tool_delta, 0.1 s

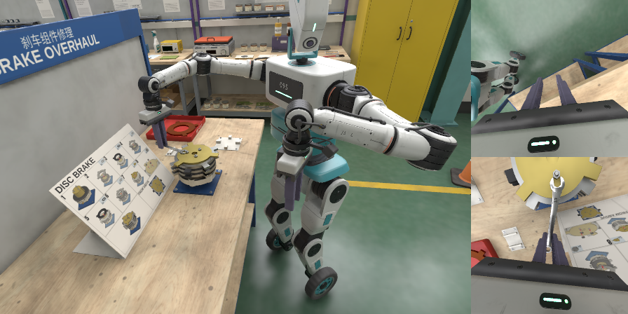R -342 557 996, 0 100 0, -55 0 -83, 12. L 131 519 569, 0 100 0, -52 0 -85, 36. Base. Camera 707, -3 54 84, 100 6 0

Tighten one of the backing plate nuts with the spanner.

R508499501501500499488 L500500500 B500500500
